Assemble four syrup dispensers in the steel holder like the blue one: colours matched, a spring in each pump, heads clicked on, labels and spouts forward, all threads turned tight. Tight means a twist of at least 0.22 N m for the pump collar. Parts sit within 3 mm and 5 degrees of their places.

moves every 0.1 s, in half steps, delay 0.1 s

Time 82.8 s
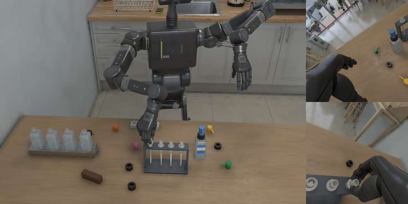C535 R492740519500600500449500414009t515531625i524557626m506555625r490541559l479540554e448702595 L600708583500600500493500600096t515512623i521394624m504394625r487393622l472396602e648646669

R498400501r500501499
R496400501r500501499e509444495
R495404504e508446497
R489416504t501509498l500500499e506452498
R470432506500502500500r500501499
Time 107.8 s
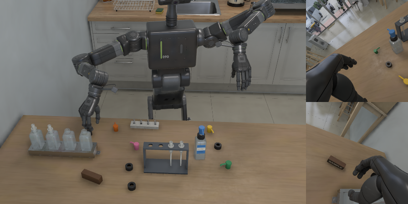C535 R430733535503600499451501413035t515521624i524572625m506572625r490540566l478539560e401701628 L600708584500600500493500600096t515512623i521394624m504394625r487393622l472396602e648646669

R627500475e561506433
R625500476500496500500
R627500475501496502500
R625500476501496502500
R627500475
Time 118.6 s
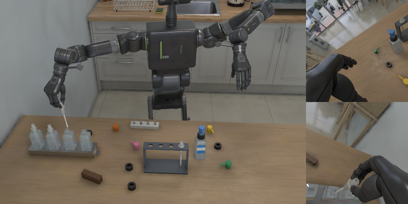C535 R389710546501600499458500409008t514533624i524558626m506554625r490543556l478542551e393693642 L600708584500600500493500600096t515512623i521394624m504394625r487393622l472396602e648647669

hold
Rl501500501
hold
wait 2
R503498501
R501498502
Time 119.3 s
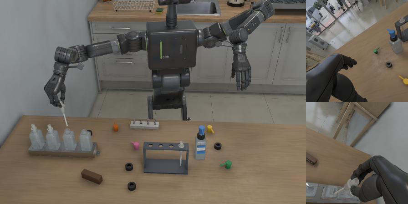C535 R389710547500600500458500409008t513533624i524558626m506554625r490542558l479541553e393693641 L600708584500600500493500600096t515512623i521394624m504394625r487393622l472396602e648647669

hold
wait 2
R501498504494500496500
R502498506491500493500
R502498506492500495500
hold
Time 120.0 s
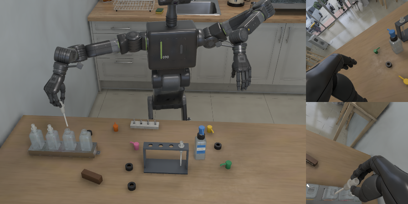C535 R389710547503600496458498409008t513533624i524558626m506554625r490542558l479541553e392693644 L600708584500600500493500600096t515512623i521394624m504394625r487393622l472396602e648647669

hold
hold
R503510501496500506500
R503524503491500510500
R504546505
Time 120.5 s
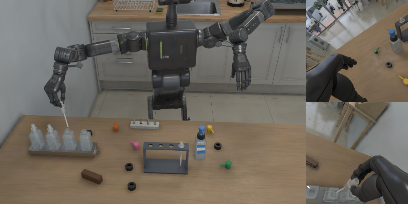C535 R389711547502600494458495409008t513533624i524558626m506554625r490542558l479541553e392693645 L600708584500600500493500600096t515512623i521394624m504394625r487393622l472396602e648647669

R503560503
R502568499503500501500
R503566497506500506500
R507556495512500510500
R508542493516500514500
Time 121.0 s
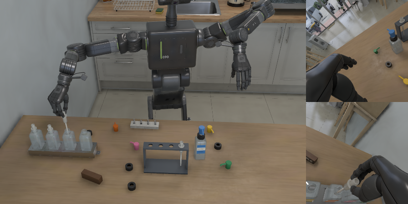C535 R389727547498600493458493409008t513533624i524558626m506554625r490542558l479541553e390696650 L600708584500600500493500600096t515512623i521394624m504394625r487393622l472396602e648647669

R508528493513500512500
R505518496507500508500
R503508501
R501502502
hold
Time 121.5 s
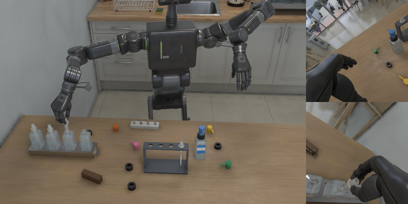C535 R390734546490599502459497409008t513533624i524558626m506554625r490542558l479541553e392698645 L600708584500600500493500600096t515512623i521394624m504394625r487393622l472396602e648647669

hold
R503506501
R503512501
R503514501
R502508499
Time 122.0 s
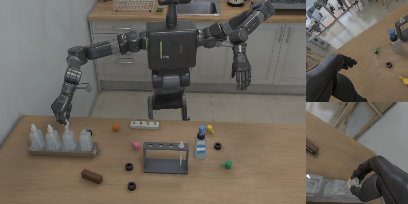C535 R390736546490599502459497409008t513533624i524558626m506554625r490542558l479541553e392698646 L600708584500600500493500600096t515512623i521394624m504394625r487393622l472396602e648647669

R505504496
R507502495
R503504501494500494500
R496508508487500488500
R491514512485502488500
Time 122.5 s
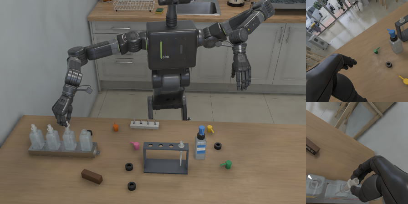C535 R391738546491600500459497409008t513533624i524558626m506554625r490542558l479541553e392699646 L600708584500600500493500600096t515512623i521394624m504394625r487393622l472396602e648647669

R493520511488500490500
R496522508491500493500
R498520505
R501514502497500499500
R502510499
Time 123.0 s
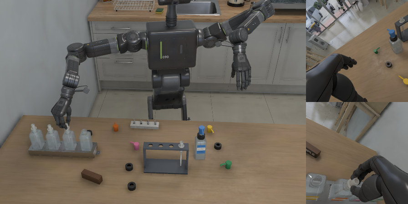C535 R389744548499600491458491410008t513533624i524558626m506554625r490542558l479541553e389697653 L600708584500600500493500600096t515512623i521394624m504394625r487393622l472396602e648647669

R502504499
hold
hold
hold
Rt500503499i500498499m500500499
Rt500501500i500499500m500499500
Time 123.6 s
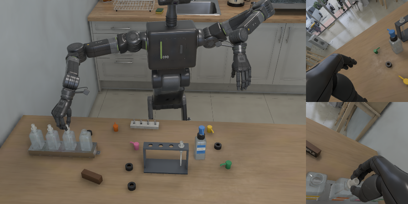C535 R389745548500600490458491410008t513533624i524558626m506554625r490542558l479541553e389697653 L600708584500600500493500600096t515512623i521394624m504394625r487393622l472396602e648647669

Rt500499500i500501500m500501500
Rt500498500i499502500m500502500
Rt500498500i499503500m500503500
Rt500497500i500503500m500503500
Rt501492500i500510499m500511500r500499502l500499502
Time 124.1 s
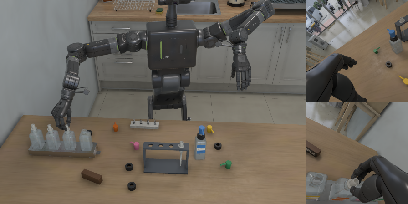C535 R389745548500600490458491410013t513530624i524560627m506557625r490542558l479541553e389697653 L600708584500600500493500600096t515512623i521394624m504394625r487393622l472396602e648647669

Rt501489500i500512499m500514500r500499504l500499504
Rt502493500m500512500r500500504
Rt501498500i500504500r500500504l500500503
Rr500500502l500500502
Rr500500502
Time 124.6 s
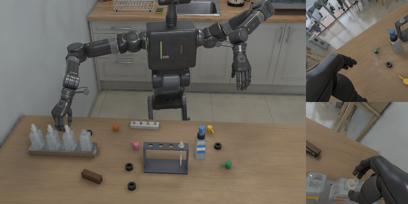C535 R389745548500600490458491410036t515521624i524572626m506571625r490542562l478540557e389697653 L600708584500600500493500600096t515512623i521394624m504394625r487393622l472396602e648647669

Rr500500502l500500501
R503496501
R503482501r500499501l500499501
R504460501r500499501
R516448496
R538448493r500499501l501500501
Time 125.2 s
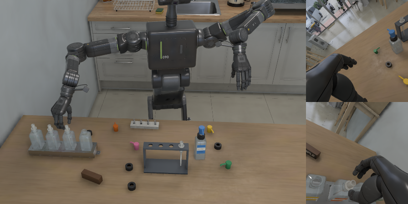C535 R390739547500600490458491410035t515522624i524572626m506572625r490541566l478539559e389697653 L600708584500600500493500600096t515512623i521394624m504394625r487393622l472396602e648647669

R565460487502500499500e509500467
R592480479504500501500e515506454
R612494474
R626502471
R630500472502500499500
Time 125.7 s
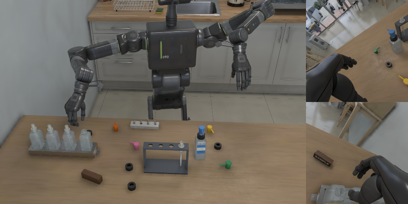C535 R411734543500600492458492410035t515522624i524572626m506572625r490540566l479539560e392698644 L600708584500600500493500600096t515512623i521394624m504394625r487393622l472396602e648647669

R630500472504500499500
R632500471
R628500473503500501500e562514418
R631498474503500501500e570508417
R628498473503500501500e578506421
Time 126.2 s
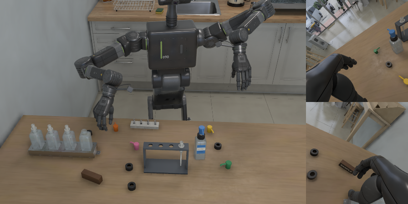C535 R446734535500600494457495410035t515522624i524572626m506572625r490540566l479539560e405704623 L600708584500600500493500600096t515512623i521394624m504394625r487393622l472396602e648647669

R628500473504500499500e587506424
R626500473e592502430
R629500474502500499500
R627498475503500501500
R627498475
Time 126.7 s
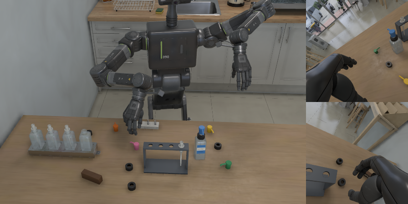C535 R481735527500600497457497410035t515522624i524572626m506572625r490540566l479539560e429705603 L600708583500600500493500600096t515512623i521394624m504394625r487393622l472396602e648646669

R629498474502498499500
R627500475e619480465
R626500473502500499500
R615500477
R598502482
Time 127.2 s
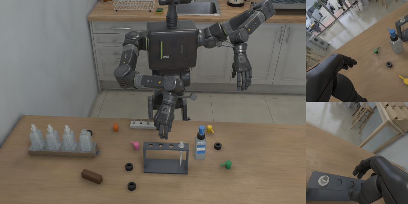C535 R515735520500600500458500409035t515522624i524572626m506572625r490540566l479539560e461702593 L601708583500600500493500600096t515512623i521394624m504394625r487393622l472396602e648647669

R569512485500500500500
R540526492
R516526498
R503512501
hold
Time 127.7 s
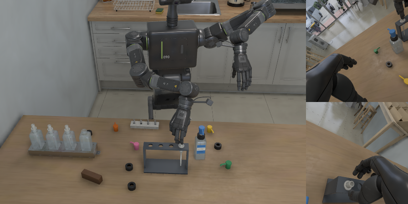C535 R529740517499600501457500410035t515522624i524572626m506572625r490540566l479539560e481701593 L600708583500600500493500600096t515512623i521394624m504394625r487393622l472396602e648646669

hold
R499498503
R498502501t500505500i500494500m500496500
R496510501
R494518502i500494499m500496500
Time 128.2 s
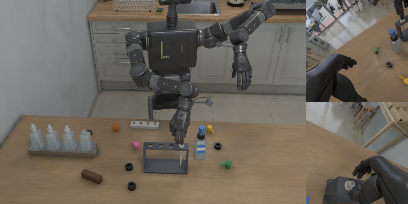C535 R529740517499600500458500409030t515524624i524569626m506570625r490540566l479539560e481701593 L601708584500600500493500600096t515512623i521394624m504394625r487393622l472396602e648647669

R494524502t500504500i500494499m500496500
R497522503t500504500i500495500m500496500
R497518503t500504500m500496500
R499508503t500504500i500496500m500496500
Rt500504500i500495500m500496500
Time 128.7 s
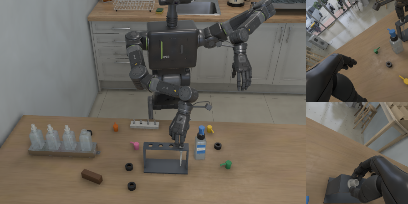C535 R529746517499600500458500409017t515530624i524561625m506564625r490540566l479539560e480704593 L600708583500600500493500600096t515512623i521394624m504394625r487393622l472396602e648647669

Rt500504500i500495500m500495500
R496498501t500504500i500495500m500495500
Rt500501500i500499500m500499500
Rt500506498i499498499m500499499r500500499l500500499
Rt501509497i499497498m500498498r500500497l500500497
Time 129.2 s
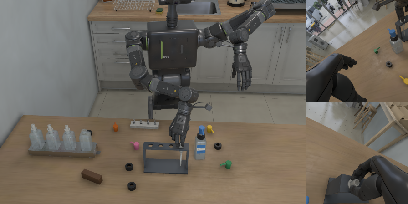C535 R529746517499600500458500409011t515533625i524557626m507560625r490540566l479539560e480705593 L600708584500600500493500600096t515512623i521394624m504394625r487393622l472396602e648647669

hold
Rt500509498i499495499m499495499r500500497l501500497
R492500503t500508498i499495499m499495498r500500497l501501498
Rr500500497l501501498
Rr500500497l500500498
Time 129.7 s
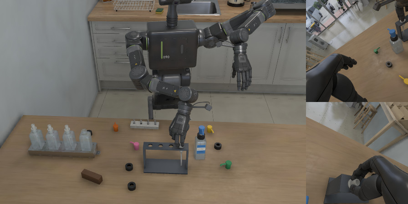C535 R528746517499600500458500409009t515534624i524556626m506559625r490540562l479540556e480705593 L601708584500600500493500600096t515512623i521394624m504394625r487393622l472396602e648646669

R497498503
Rm500496499r500500497l500500498
hold
R497482503
R499458503r499501499l500501498
R498430501
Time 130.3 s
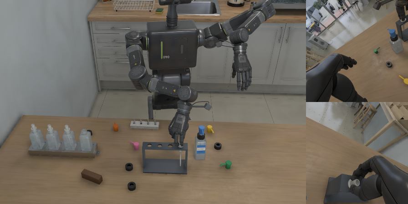C535 R528743517499600500457500410009t515534624i524556625m506560625r490540558l479540552e479703593 L600708583500600500493500600096t515512623i521394624m504394625r487393622l472396602e648647669

R499410503e503448497
R499400503r500501499l500501499e508438497
R499398503
R497404503
R492410503r500502499e506436506
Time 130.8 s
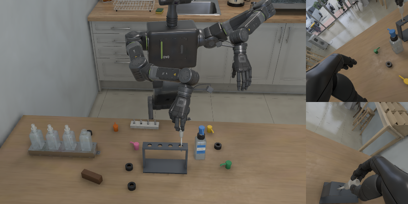C535 R528721517500600500457500410009t515534624i524556625m506560625r490541557l478542551e481692592 L600708584500600500493500600096t515512623i521394624m504394625r487393622l472396602e648647669

R479426506e486436503
R457440511e458456501
R432464518e425486498
R408486523e399506498
R391494527
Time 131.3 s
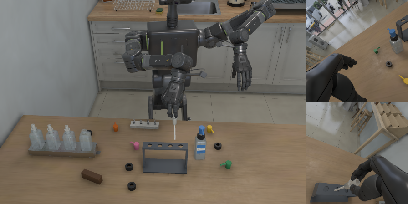C535 R515706520499600500457499409009t515534624i524556625m506560625r490543556l478542550e467680592 L600708583500600500493500600096t515512623i521394624m504394625r487393622l472396602e648647669

R381498529
R379494531
R377496532
R376498532
R376498532e397512544
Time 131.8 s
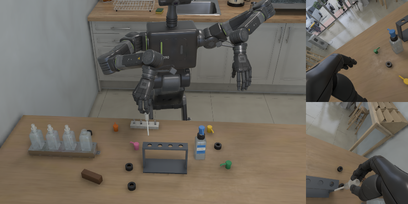C535 R486705527500600500457500409009t515534624i524556625m506560625r490543556l478542550e442684596 L600708584500600500493500600096t515512623i521394624m504394625r487393622l472396602e648647670

R377498532e405508549
R379496529e410506556
R377498530
R379494531
R379496531
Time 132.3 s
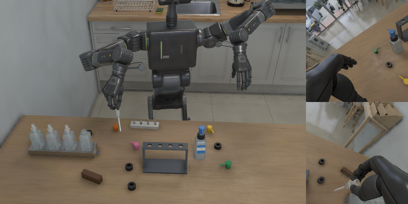C535 R453705535499600500457500410009t515534624i524556625m506560625r490543556l478542550e417687610 L600708583500600500493500600096t515512623i521394624m504394625r487393622l472396602e648647669

R379496531
R379496531
R384496532
R395498527
R416504522
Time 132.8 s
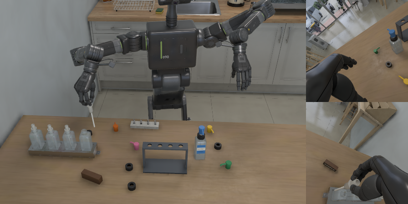C535 R419705543500600500457500410009t515534624i524556625m506560625r490543556l478542550e399690630 L600708584500600500493500600096t515512623i521394624m504394625r487393622l472396602e648647669

R443514514
R469526507
R487522505
R497510503
hold
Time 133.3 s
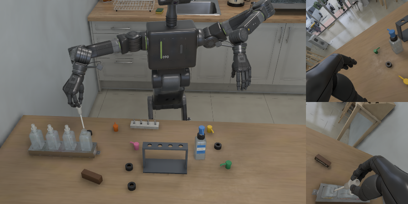C535 R410710546499600500457500410009t515534624i524556625m506560625r490543556l478542550e396691636 L600708584500600500493500600096t515512623i521394624m504394625r487393622l472396602e648647669

hold
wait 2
R504498501t500508498m500495498
R506498500
hold
hold
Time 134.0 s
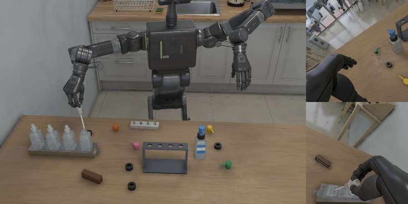C535 R411710545499600500457500410009t515534624i524556625m506560625r490543556l478542550e396691636 L600708584500600500493500600096t515512623i521394624m504394625r487393622l472396602e648647669

hold
R503508501499498503500
R505522502499498504500
R505544502499500504500
R503560501
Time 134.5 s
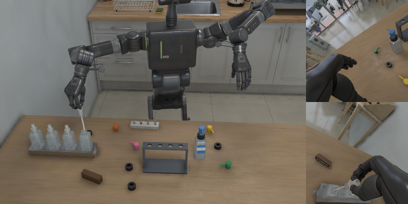C535 R412715545497600500458499409009t515534624i524556625m506560625r490543556l478542550e395693637 L600708584500600500493500600096t515512623i521394624m504394625r487393622l472396602e648647669

R500568500501500497500
R497566499506500494500
R494556496510500488500
R494542494514500484500
R496528495510500486500
